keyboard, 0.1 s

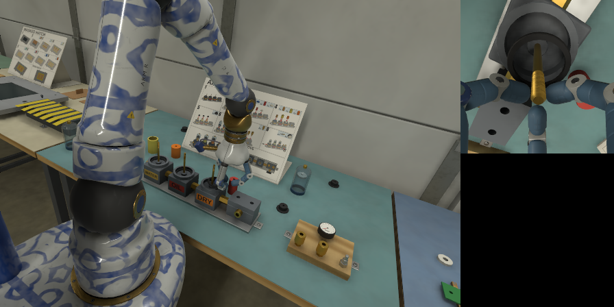R 49 436 600, 0 100 0, 48 0 88, 17, tips 0 -16 132, 14 9 132, -15 9 132. Base. Camera 510, 6 48 87, 99 -13 0

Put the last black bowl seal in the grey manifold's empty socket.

> a4
